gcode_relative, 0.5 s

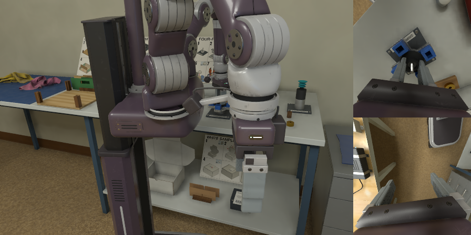R 237 -499 280, 0 0 -100, 0 100 0, 94. L 222 469 72, 0 0 -100, -49 87 0, 32. Base. Camera 181 -876 557, -13 91 -39, 99 12 -5

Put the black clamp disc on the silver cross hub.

T1 G91 G1 X-0.4 Y-0.1 Z0.1
T2 G91 G1 X-0.7 Y-0.8 Z-2.5 A0.0 B0.0 C0.0 S22.3
